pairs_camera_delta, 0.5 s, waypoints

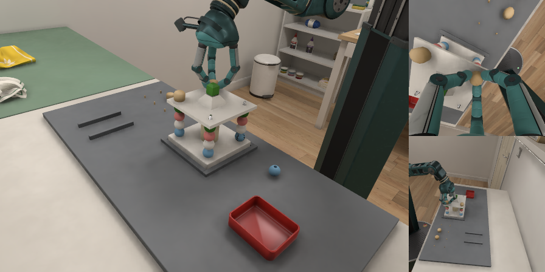R 22 -134 695, -5 83 56, 79 -31 54, 20, tips 0 -19 152, 15 9 151, -16 9 152. Base. Camera 429, 5 -83 -56

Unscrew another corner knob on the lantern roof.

position x=+0 y=+0 z=+0 rotation rx=+1.6 ry=-22.6 rz=-15.6 grip=-15 thumb thumb_x=+0 thumb_y=+14 thumb_z=-7 index index_x=-16 index_y=-9 index_z=-10 middle middle_x=+18 middle_y=-11 middle_z=-11 | base forward=+0 left=+0 turn_left=+0.0
